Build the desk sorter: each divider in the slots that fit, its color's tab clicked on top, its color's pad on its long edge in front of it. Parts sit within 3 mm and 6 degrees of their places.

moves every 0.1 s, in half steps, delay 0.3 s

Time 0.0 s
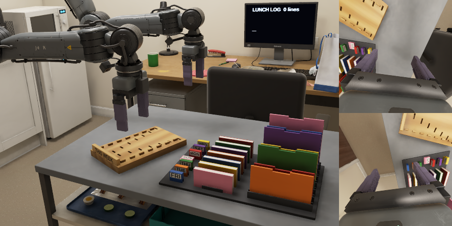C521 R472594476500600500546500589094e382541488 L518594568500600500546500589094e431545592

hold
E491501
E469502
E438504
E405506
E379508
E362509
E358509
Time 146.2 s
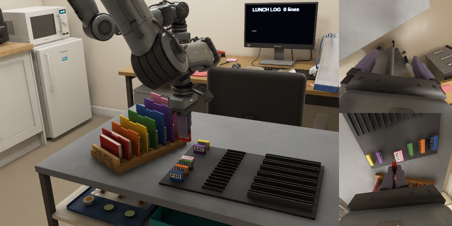C521 R504619510501600501448501414011e492544438 L508594641500600500459500591094e435545588

R401476462500516502500e540470502
R403476478500516502500e543474532
R404482506498516502500e545478580
R407488532498518502500e537482622
R416496551500516502500e521486637
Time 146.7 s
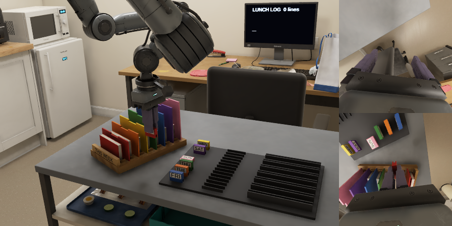C521 R478611501501600501436501423011e505534433 L508594641500600500459500591094e435545588

R424504557500514502500e503488636
R440512552498512500500e491486618
R456516544498508500500e489484590
R475518527500504500500e494486554
R490518512e499492524
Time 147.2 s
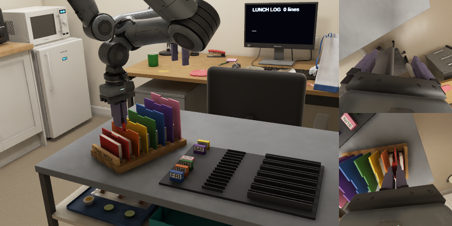C521 R455610512500600500426500433011e512530463 L508594641500600500459500591094e435545588

Re502498506
R500502500
hold
hold
hold
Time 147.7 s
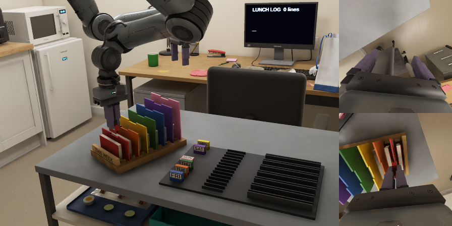C521 R451614517500600500424500435011e510528477 L508594641500600500459500591094e435545588

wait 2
R500502500
R500508498e506492504
R502510496e506490504
R502510500e504496500
R500510500
R498510500
R500510500
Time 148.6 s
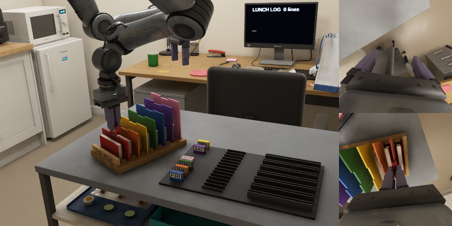C521 R451615517500600500424500435011e511526478 L508594641500600500459500591094e435545588

R500510500
R500510500
R500510500
R500510500
R500510498
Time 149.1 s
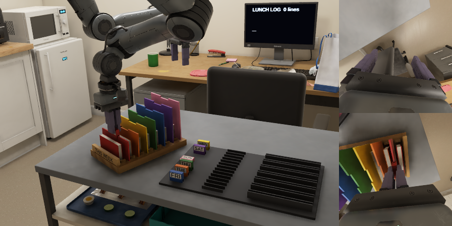C521 R451618517500600500424500435011e510527477 L508594641500600500459500591094e435545588

R502512498
R502514496
R502518496
R502520496
R500500500
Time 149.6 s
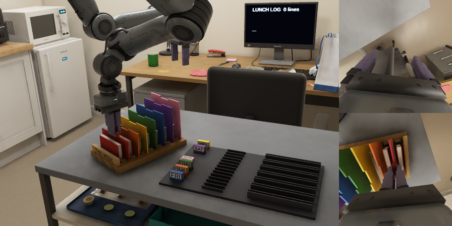C521 R451619517500600500424500435011e510528477 L508594641500600500459500591094e435545588

hold
hold
hold
hold
hold
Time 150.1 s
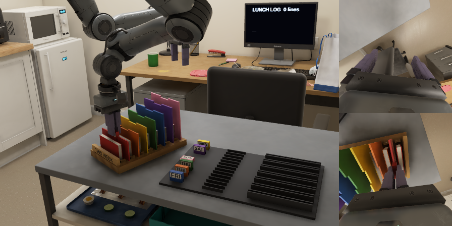C521 R451619517500600500424500435011e510528477 L508594641500600500459500591094e435545588

R500500500500500500513
hold
hold
hold
hold
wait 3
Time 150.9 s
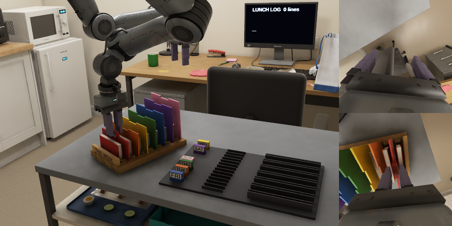C521 R451619517500600500424500435024e510528476 L508594641500600500459500591094e435545588

R500488500
R502476498
R512472494500498500500
R525474487500496500500
R547482470500490500500
R566492456500486500500
R578496443500484500500
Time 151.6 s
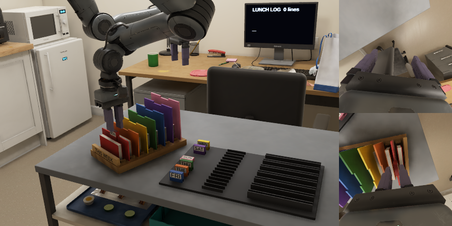C521 R452615516500600500424500435024e511526476 L508594641500600500459500591094e435545588

R584498439500480500500e549448412
R590500441500480500500e543442412
R594502446500480500500e533444413
R596510450500480500500
R594520452500480500500
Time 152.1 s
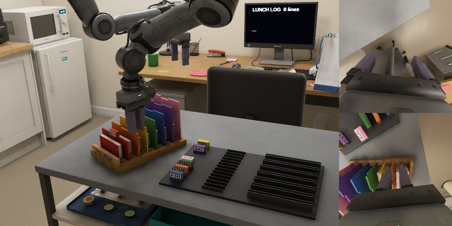C521 R472612502500600500435500424024e523516459 L508594641500600500459500591094e435544588

R586534457500480500500
R573548463500480500500
R549556476500486500500
R527556485500492500500
R510542494e496514512
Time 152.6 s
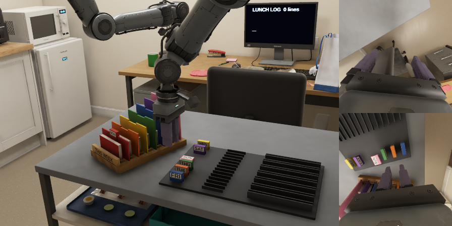C521 R497618489500600500450500413024e529504438 L508594641500600500459500591094e435544588

R504526498500498500500e498510512
R502512500
hold
R500500500
hold
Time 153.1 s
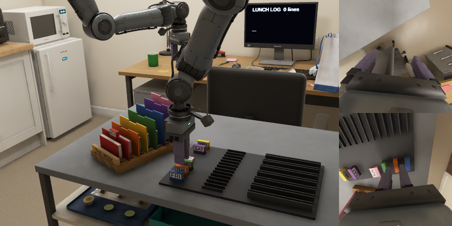C521 R503630486500600500456500410024e527507437 L508594641500600500459500591094e435544588

hold
R500508500
R500516498e490516494
R498526498e484526489
R498532498500502500476e484528497
R500528500
R500518500
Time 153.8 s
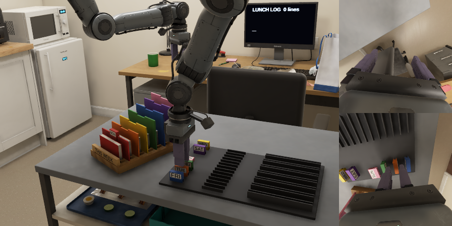C521 R503631486500600500456500410024e526509437 L508594641500600500459500591094e435544588

hold
hold
R502500500
hold
hold
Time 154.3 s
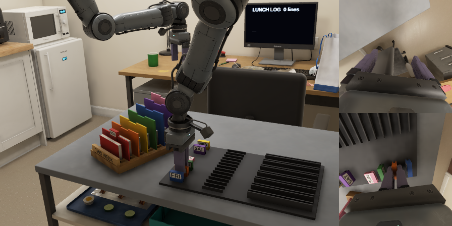C521 R503637486500600500455500411011e524514437 L508594641500600500459500591094e435545588

hold
R498490500
R496478504
R483470513500502500500
R465464527500506500500
R449456538500512500500
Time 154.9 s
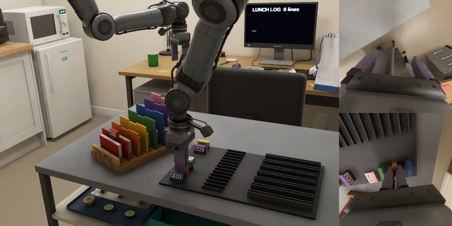C521 R503636486500600500455500411011e524513436 L508594641500600500459500591094e435545588

R438448544500516500500
R434440544500518500500e503506538
R432436539500518500500
R434438542498518500500
R432444545498518502500
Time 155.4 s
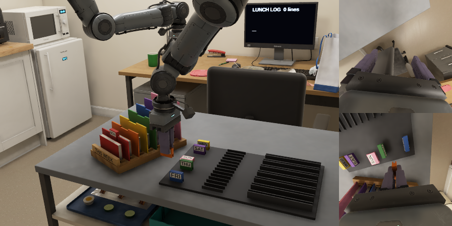C521 R492625494500600500448500415011e524513439 L508594641500600500459500591094e435545588

R430454555500518502500e489518586
R430468563500518500500e490502616
R433484566500518500500e485488632
R442496564500518500500e477486619
R452508552500514500500e472492591
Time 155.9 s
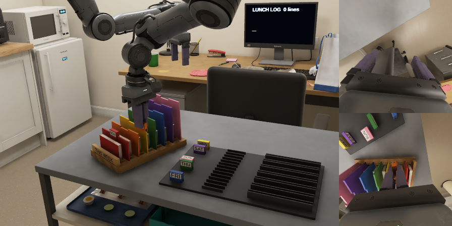C521 R472609508500600500433500426011e523517456 L508594641500600500459500591094e435545588

R464516541500510500500e472504559
R481518523500506500500
R492516510
R498510502
hold
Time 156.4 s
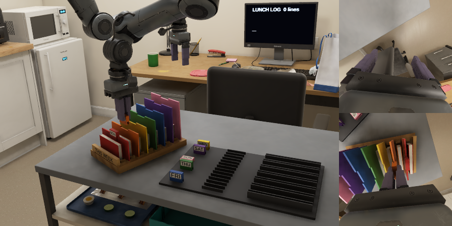C521 R458610522500600500424500435011e517515483 L508594641500600500459500591094e435544588

hold
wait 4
R502502500
R504506502
R504510502
R502512502
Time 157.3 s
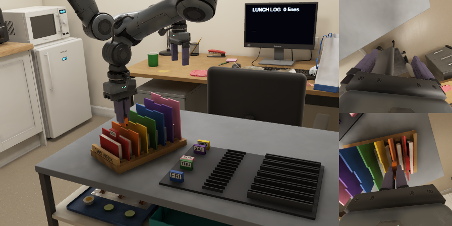C521 R458612523500600500424500435011e516517484 L508594641500600500459500591094e435544588

R500510500
R500510500
R500510500
R500510500
R498508500
